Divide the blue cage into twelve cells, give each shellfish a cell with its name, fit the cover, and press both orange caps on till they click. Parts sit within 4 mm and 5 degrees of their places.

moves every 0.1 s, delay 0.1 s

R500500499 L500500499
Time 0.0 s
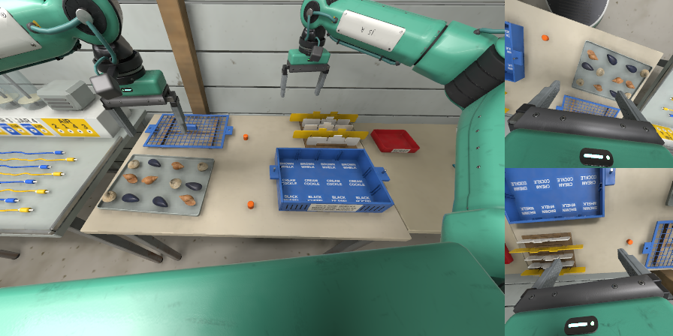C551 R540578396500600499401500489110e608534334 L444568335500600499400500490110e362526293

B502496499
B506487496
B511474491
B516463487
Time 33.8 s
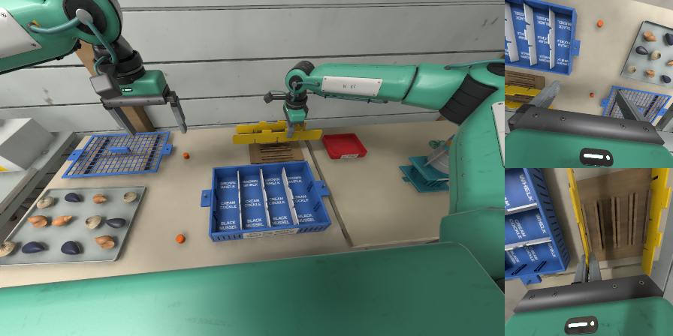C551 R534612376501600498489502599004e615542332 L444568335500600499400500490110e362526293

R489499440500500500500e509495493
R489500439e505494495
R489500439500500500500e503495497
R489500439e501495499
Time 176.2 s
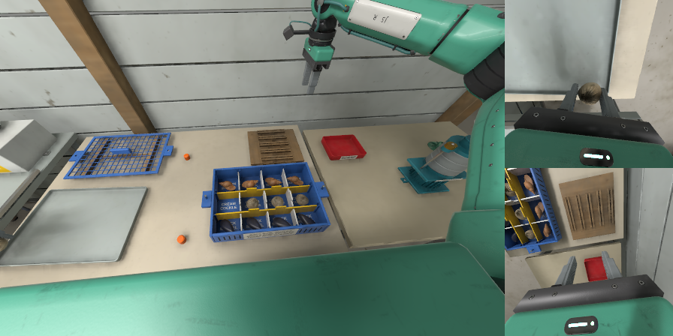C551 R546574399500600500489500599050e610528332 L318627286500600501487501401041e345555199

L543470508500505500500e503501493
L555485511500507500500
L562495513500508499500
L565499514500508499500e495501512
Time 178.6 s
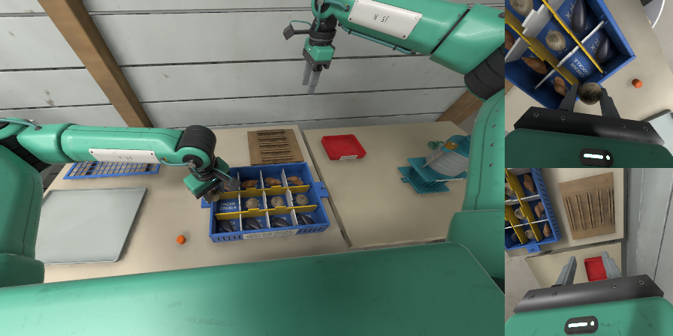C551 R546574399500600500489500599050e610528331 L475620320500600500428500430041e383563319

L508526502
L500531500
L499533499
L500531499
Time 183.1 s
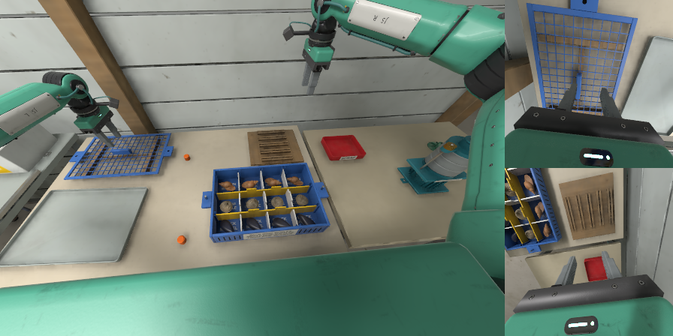C551 R546574399500600500489500599050e611528331 L357618382501600499507499400045e353559288

L482515510501496501500
L493513504
L500508502
L502505500
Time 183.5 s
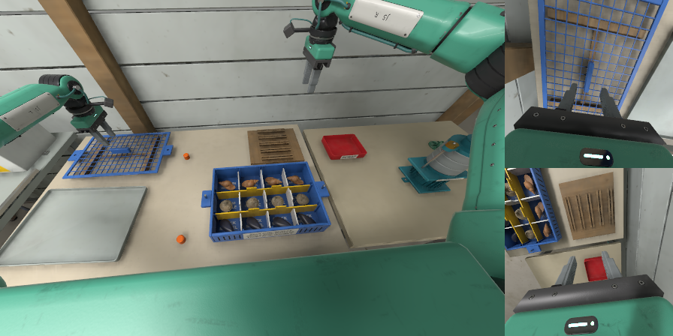C551 R546573399500600500489500599050e610528331 L354621384500600500509500400045e355560291

hold
hold
hold
hold
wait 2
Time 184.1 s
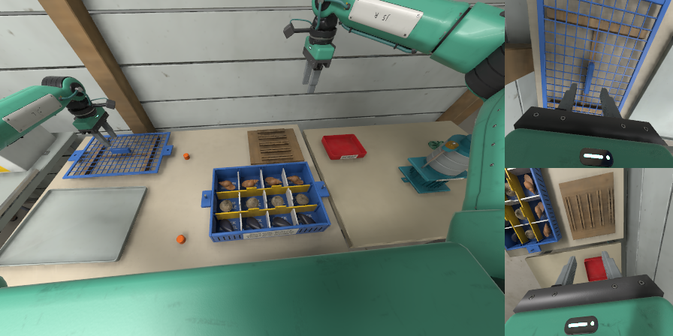C551 R546573399500600500489500599050e610528331 L354622384500600500509500400045e355560291

L501500499
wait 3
L501506499500500500492
L502513499
L502522500
L501527500
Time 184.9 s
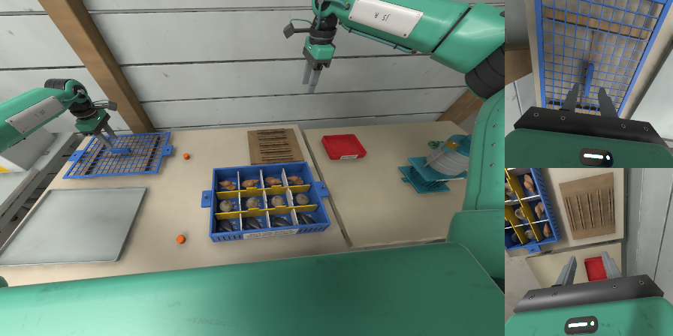C551 R546573399500600500489500599050e610528331 L355626384500600500509500400037e355562291

L500526499
L500521499
L500514499
L501508499
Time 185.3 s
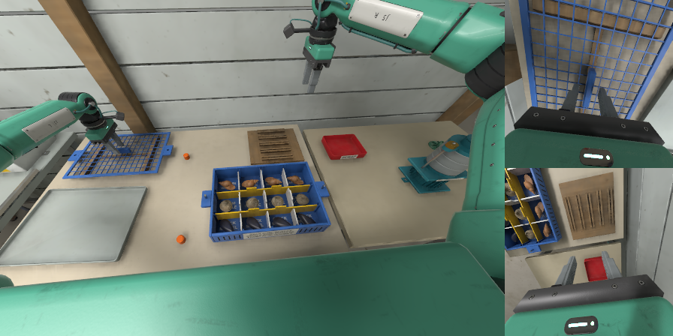C551 R546573399500600500489500599050e610528331 L355636384500600500509500400037e356566292

L501503499
hold
L500500499500500500469
hold
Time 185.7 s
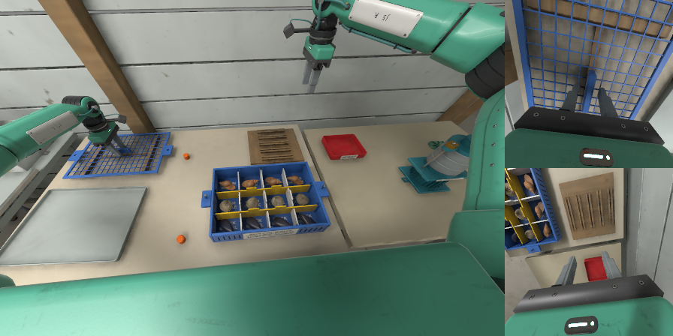C551 R546573399500600500489500599050e610528331 L355637384500600500509500400036e356566292

hold
hold
hold
hold
L501493500
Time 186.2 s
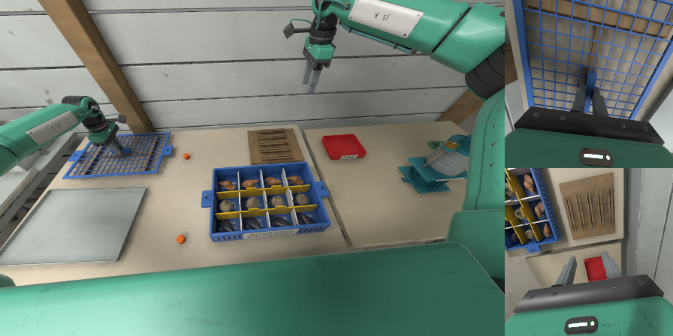C551 R546573399500600500489500599050e610528331 L355637384500600500509500400013e356566292

L501484499
L501468499
L501455499
L505453497
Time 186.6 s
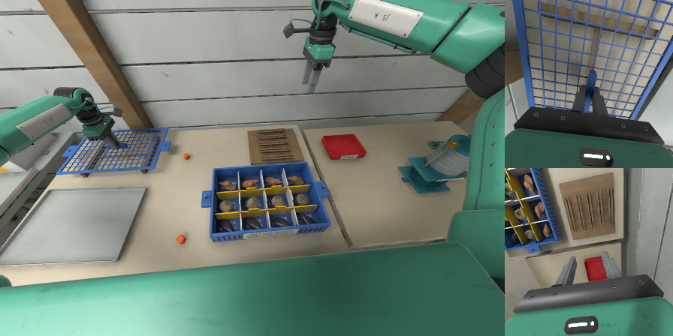C551 R546573399500600500489500599050e610528331 L355625384500600500509500400013e355561291

L511459494
L527473489
L543487483
L552496480e494497492
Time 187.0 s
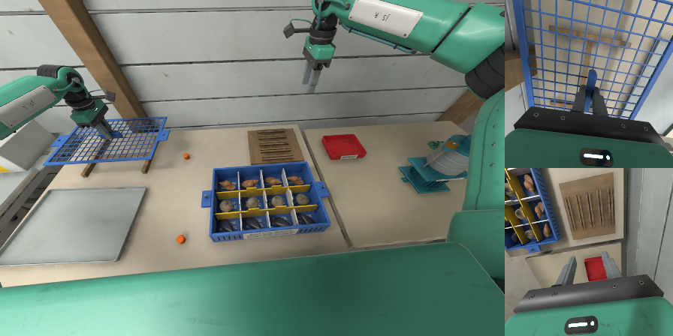C551 R546573399500600500489500599050e610528331 L366613380500600500509500400013e353557287

L556499479e497498495
L557500478500500499500e499500498
L557501478e501500502
L557501478e503500506
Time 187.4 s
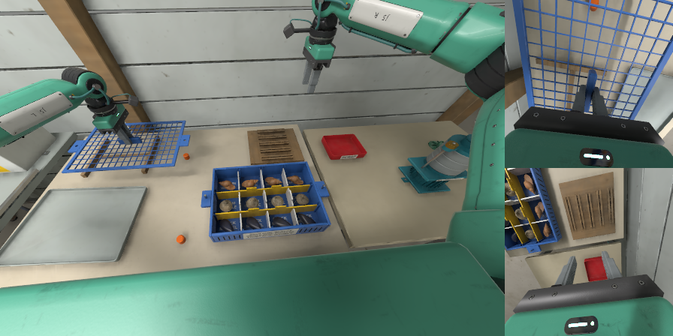C551 R546573399500600500489500599050e610528331 L391612371500600500510500400013e352556286

L557501478e506501509
L557501479500500500500e508500513
L557500479e511499516
L557500478e512501519
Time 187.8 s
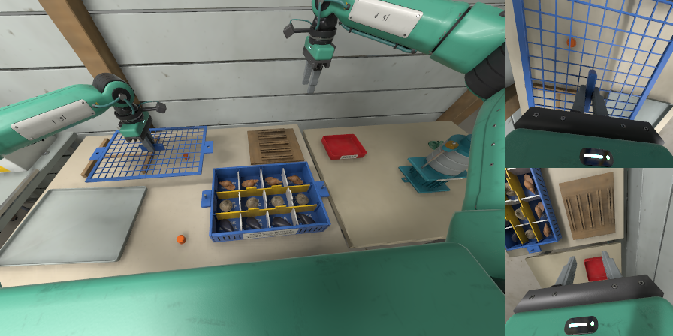C551 R546573399500600500489500599050e610528331 L415612362500600501510501400013e355556291

L557500478e515501521
L557500479e519499524
L556501479e522501527
L556501479e524501527
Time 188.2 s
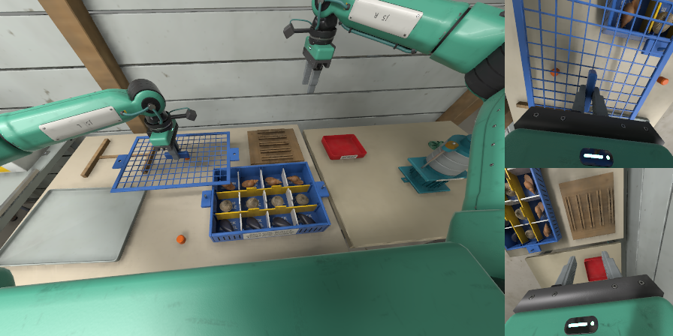C551 R546573399500600500489500599050e610528331 L440612353500600500510500400013e363556302

L556500478500500499500e529500529
L556499478e531499529
L556500479
L556500479
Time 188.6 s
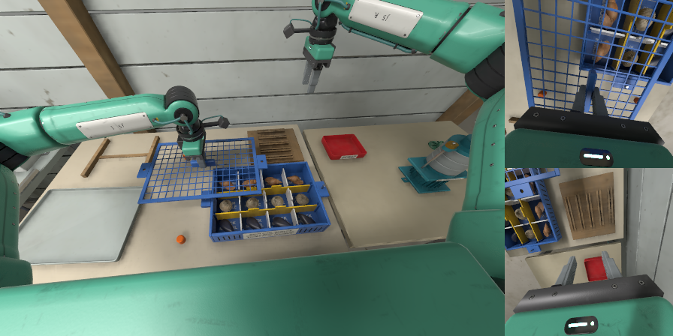C551 R546573399500600500489500599050e610528331 L465612344500600500510500401013e377556315

L556500478
L555500478
L555500479
L555500479
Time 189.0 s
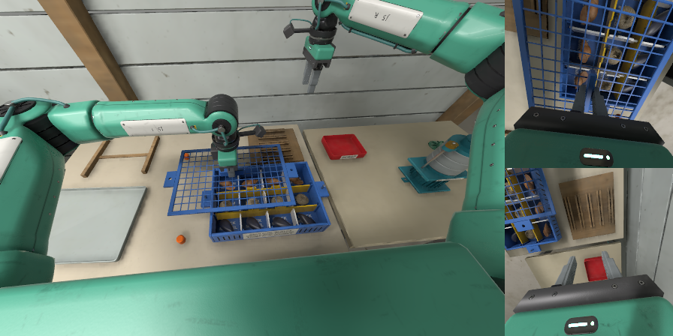C551 R546573399500600500489500599050e610528331 L490612335500600500510500401013e397557327

L553500479
L543501483e543498514
L531503487
L517504493
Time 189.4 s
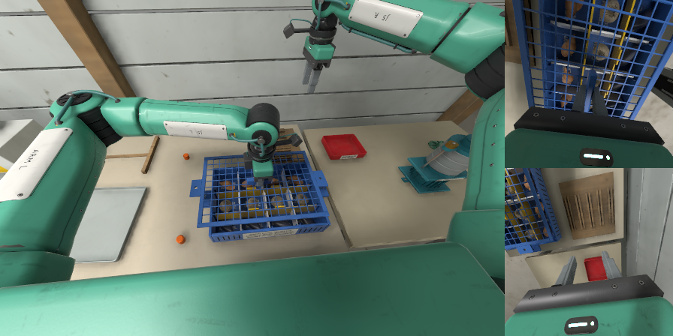C551 R546573399500600500489500599050e610528331 L509613328500600500510500401013e416557333

L507505497
L502503498
hold
L499500499501499500500
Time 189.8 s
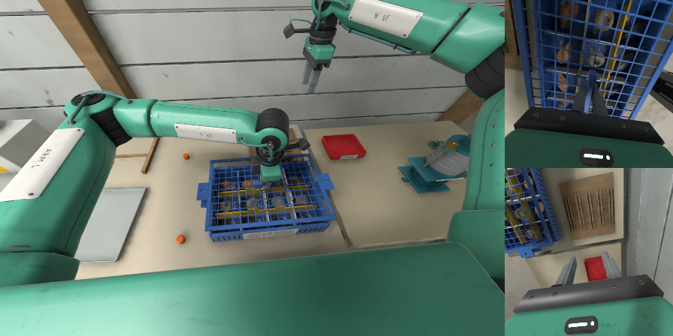C551 R546573399500600500489500599050e610528331 L511614327501600500510500401013e418558334

hold
L499499499500500500500
L500499499
L500501499
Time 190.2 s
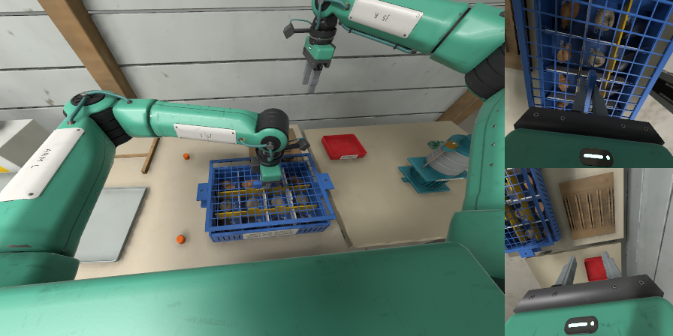C551 R546573399500600500489500599050e610528331 L511614327500600500511500401013e418557334

L500505499
L499509499
L499510499
L499508499
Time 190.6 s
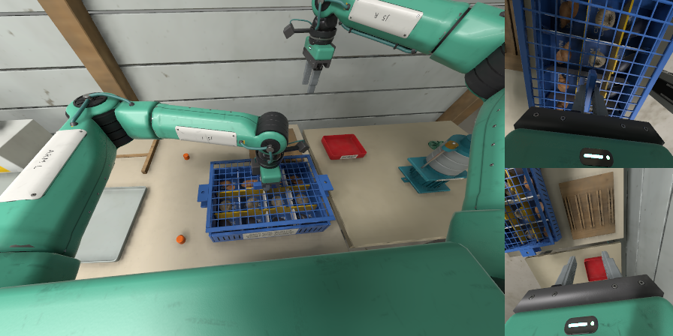C551 R546573399500600500489500599050e610528331 L511618327501600500511500401013e418559334

hold
L500501499
hold
hold
hold
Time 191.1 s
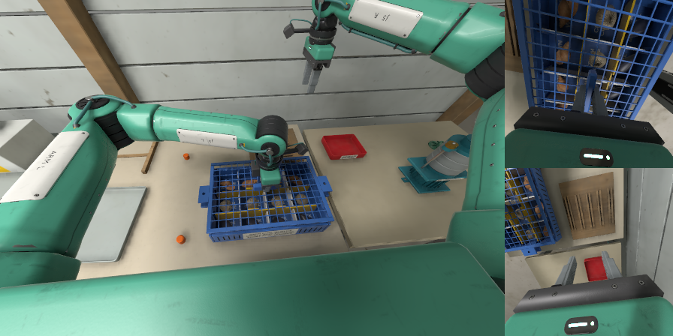C551 R546573399500600500489500599050e610528331 L511619327500600500511500401013e418560334

hold
L499500499
L498500499
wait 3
L500501498
L500503498
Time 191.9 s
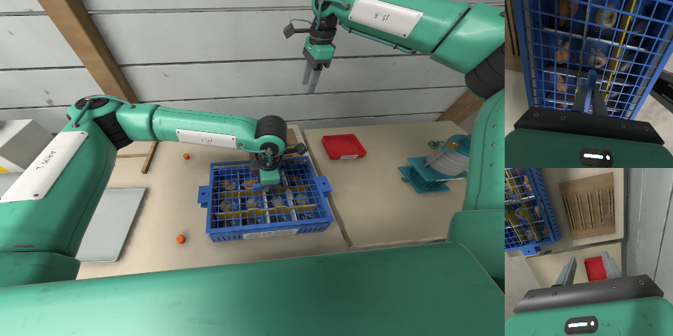C551 R546573399500600500489500599050e610528331 L511619327500600500511500401013e418560334

L500505499
L500506499
L500506499
L499508499
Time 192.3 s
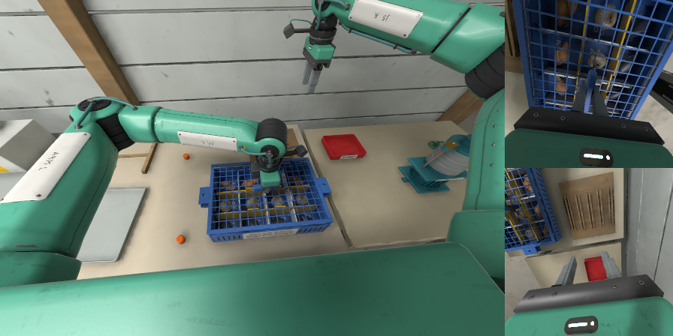C551 R546573399500600500489500599050e610528331 L511622327501600500510500401013e418561334

L499508499
L499509499499500500500
L499507499
L499505499
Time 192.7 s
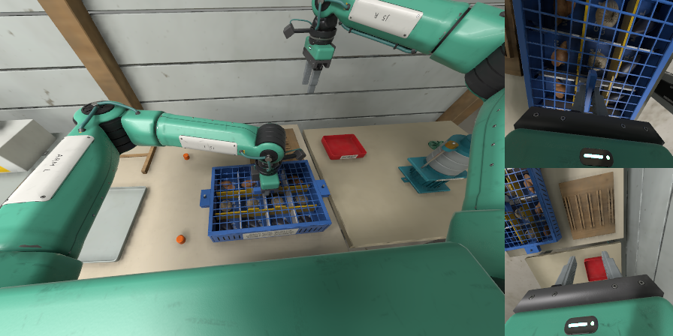C551 R546573399500600500489500599050e610528331 L511625327501600499510499401013e418564334

L499503499
hold
hold
L499503499501500500522
hold
